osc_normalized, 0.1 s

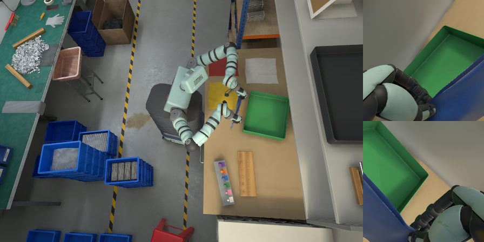R 535 -169 199, 0 0 -100, 100 0 0, 0, tips 13 26 104, 18 37 104, 4 38 104. L 537 13 200, 1 1 -100, -100 0 -1, 0, tips 14 -36 103, 16 -48 105, 5 -45 104. Base. Camera 497 -732 1592, -22 32 -92, 95 27 -13

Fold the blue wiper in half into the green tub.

[0.000, 0.000, 0.000, 0.000, 0.000, 0.000, 1.00, 0.000, 0.000, 0.000, 0.000, 0.000, 0.000, 0.000, 0.000, 0.000, 0.000, 0.000, 0.000, 0.000, 0.000, 0.000, 1.00, 0.000, 0.000, 0.000, 0.000, 0.000, 0.000, 0.000, 0.000, 0.000, 0.000, 0.000, 0.000]
